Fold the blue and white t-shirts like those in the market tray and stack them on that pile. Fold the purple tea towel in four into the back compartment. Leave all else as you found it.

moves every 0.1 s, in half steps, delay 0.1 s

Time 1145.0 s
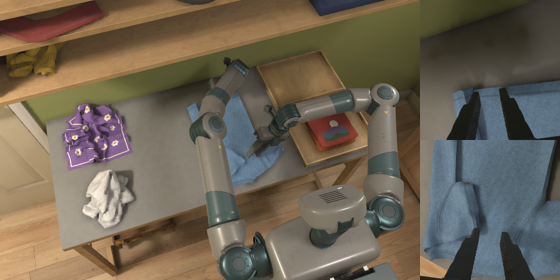C560 R534836425462592489587540530034e644769442 L490837493459590511588537530032e487760408

R574468532509500469500 L579474521512502472500e512496502
R576478532508500471503 L584482521511502474503e519500503
R577488533508500472500 L586490522510502476500
R576496531509500473500 L586496522508500475500
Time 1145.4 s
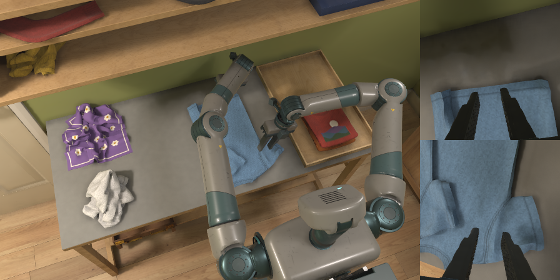C560 R547832430477597493592524532037e646762440 L503834497472595517593522531035e489759408

R577502529508500475500 L586500522508500477500
R576504528508500477500 L581504522508500477500
R564506524506500480500 L569504518507500481500
R550506517504500484500 L554504512506500485500
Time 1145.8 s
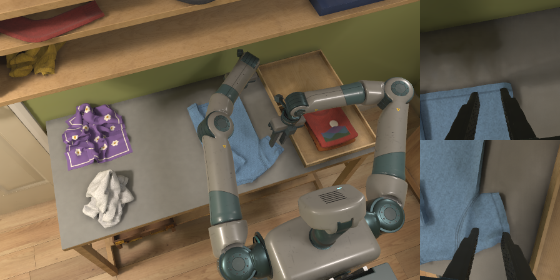C560 R559833435490599497594511532037e650759439 L517834501484597520594509532035e494762409

R531504509504500488500 L532502508
hold
hold
hold
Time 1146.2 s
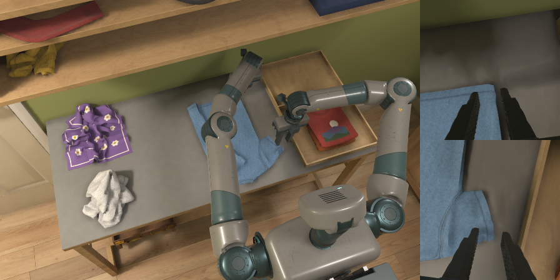C560 R563833436495600498594506532037e651759438 L521835502488597521595505532035e496763409

hold
hold
hold
L496498495
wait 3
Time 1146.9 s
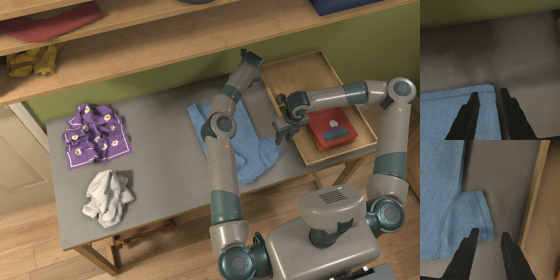C560 R563833436495600498594506532037e651759438 L521835502488597521595505532035e495763409

hold
R496504498 L500502496
R496512498 L497508496501500498500
R496526495 L496520498
R496538495 L496528500
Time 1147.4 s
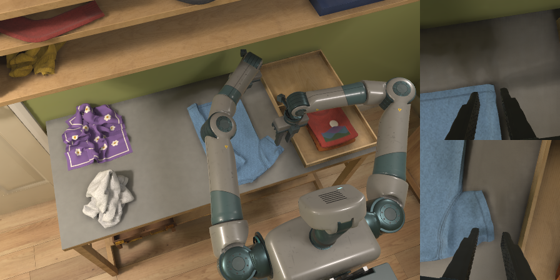C560 R563835437495600498594506532037e650760439 L521836502488597522595504532035e495764409

R495544493 L496536500
R496546495500502500500 L496536498
R496538495 L496530498
R496530495 L496522498e511514501
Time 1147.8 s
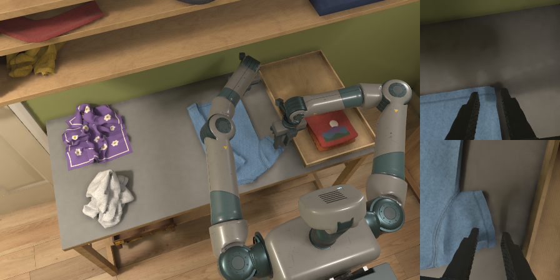C560 R562842436495600498595506532037e650763440 L520841503489597521595504532035e495767410

Le509512500
hold
R499500497
hold
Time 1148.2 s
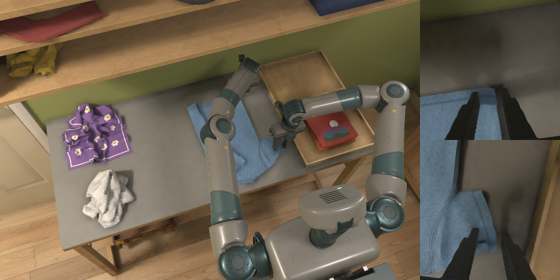C560 R562845436495600498595506532037e649766440 L520844503488597522595504532035e495768410

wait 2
R499500497 L499500497
R501502498 L497502496
R501504498501500498500 L496504498
R501506498 L496504498
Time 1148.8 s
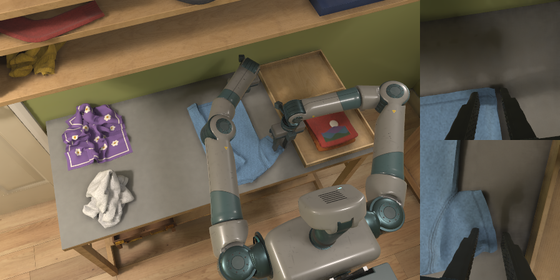C560 R562845436495600498595506532037e649766440 L520844503488597522595504532035e495768410

R499506497 L498504499
R499506497 L499504497
R497506496500500500495 L497504496502500501495
R493506496 L495504497
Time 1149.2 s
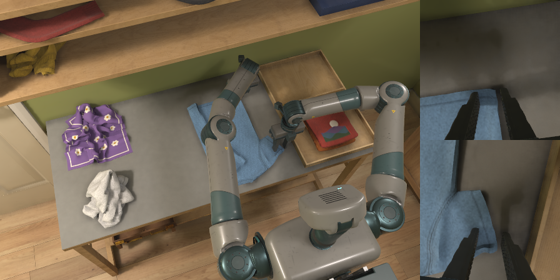C560 R562846436495600499595505532037e649766440 L520845503488597522595504532030e495769410

R491504495500500500489 L493504496500500500495
R489504494 L491502495
R489504494500500500494 L489502494501500498494
R488502494 L488504494
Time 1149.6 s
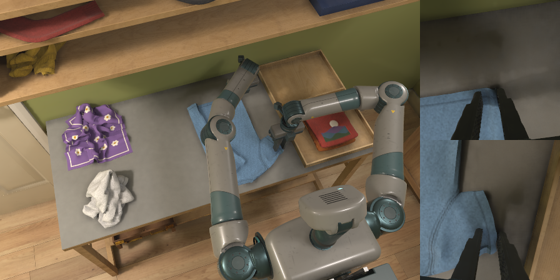C560 R561846435495600499595505532019e648766441 L519845503488597522595505532019e494769410

R489502494500500500495 L488502494501500498494
R488502494 L488502494
L489504494
hold
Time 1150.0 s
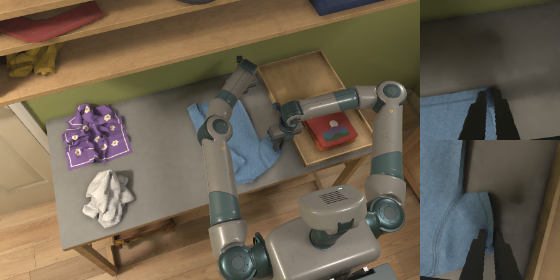C560 R559846435495600499595505532014e646766441 L518845503489597522595504532013e492768409

R492502494500500500493 L491502495500500500494
R489502494500500500493 L489502494499500502494
R489502494 L489502494
hold
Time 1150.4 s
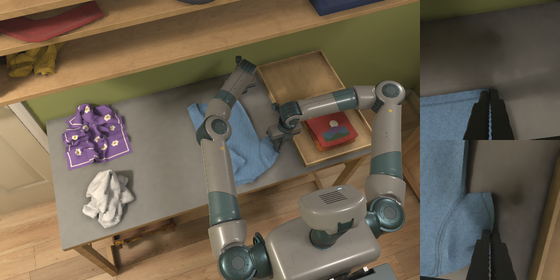C560 R558846435495600499595505532004e645766441 L517845502489597522595504532005e491768409

R496502495500500500495 L492504494500500500500
hold
L496504495
hold
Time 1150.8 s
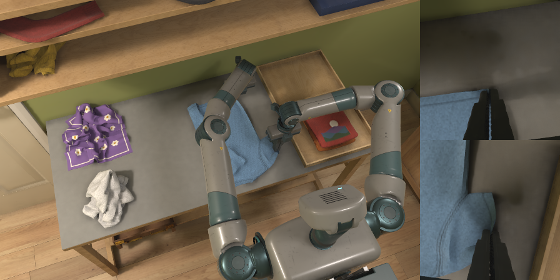C560 R558846435495600499595505532003e645766441 L516845502489597522595504532004e490768409

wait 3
R496490495 L496500495
R492474494499498497500 L494496495501500498500
R484450492 L492488494500500496500
R476430490500498496500 L489482494501500494500
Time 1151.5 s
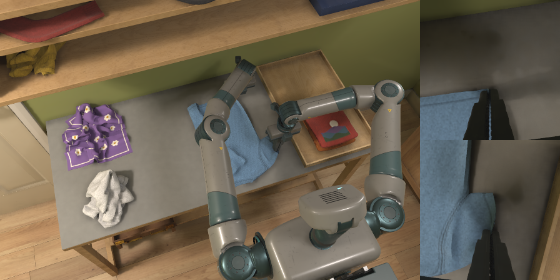C560 R557843434496600499595505532003e644765441 L516845502489597522595503532004e489768409

R468424488501500494500 L489476494502500492495
R462428487 L490476493502500492500
R453438482502500492500 L486478493503500490500
R443444479502500492500e421456500 L482480491504500488500
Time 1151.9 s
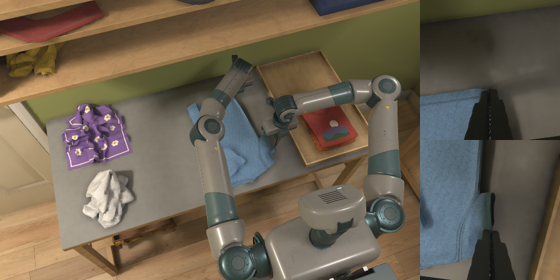C560 R552831433499600499595502532003e637757441 L514841501494597523595499532003e484766408

R431452476502500492500e409456498 L480482492505500487500
R423458474504500493500e405462496 L474484489505500487500
R420468472504500493500 L472488488505500487500
R419478474504500493500 L472492488505500487500
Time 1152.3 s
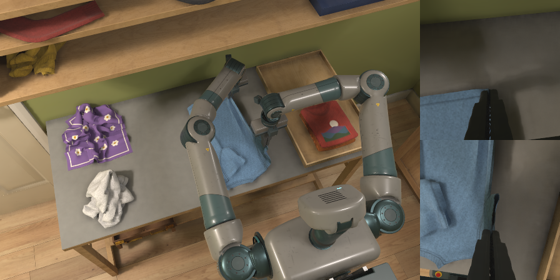C560 R540824429503600500595497532003e622750441 L511839500500597525594491532003e475764406

R420490472504500493500 L472494488504500484500
R420502472504500493500 L470498489504500484500
R420512472504500493500 L470500489505500482500
R420520472504500493500 L471500487507500483500
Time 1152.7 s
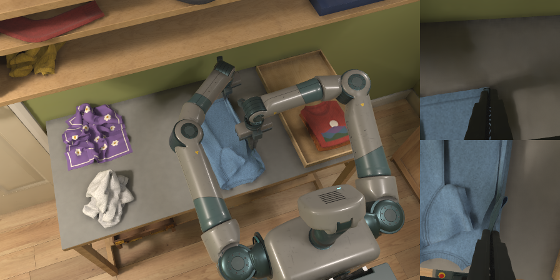C560 R527824425508600502594492532003e605749440 L506839499509596527593483531003e466765402

R422524473504500493500 L470500489507500483500
R425528475504500493500e401514478 L472502488507500483500e450516479
R431534476502500492500e406518476 L474504489505500482500
R437542478502500492500 L476508490505500482500
